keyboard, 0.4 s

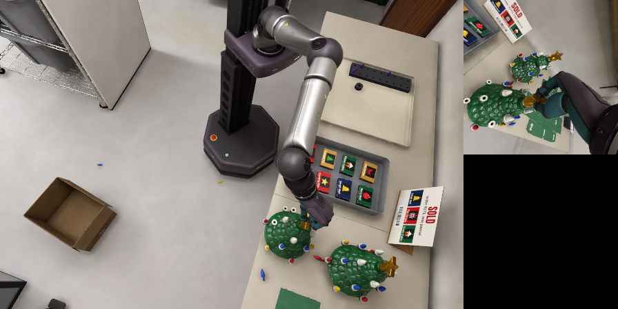R 263 806 160, -11 95 -30, 93 -1 -37, 6, tips 15 35 124, 23 55 126, 7 57 125, -10 43 56, -22 42 51. Base. Camera 1953, 4 91 41, 100 -5 0

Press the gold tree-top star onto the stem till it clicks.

> f8 x6
